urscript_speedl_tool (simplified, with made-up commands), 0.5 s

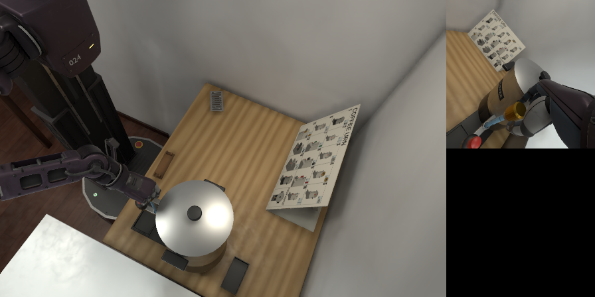R -165 818 288, -1 100 0, 98 1 -22, 23, tips 14 14 105, 12 63 105, 6 37 55, -9 34 49, -19 35 44. Base. Camera 1152, 4 88 47, 100 -5 0

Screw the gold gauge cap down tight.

speedl(in_tool([0.001, 0.001, -0.001, 0.00, 0.00, -1.17]), a=5)
rq_move(185)
set_thumb([-0.001, 0.003, 0.000])
set_index([0.000, -0.003, 0.001])
set_middle([0.000, -0.002, 0.009])
set_ring([0.000, -0.001, 0.005])
set_little([0.002, -0.002, 0.006])
set_base([0.000, 0.000, 0.000])
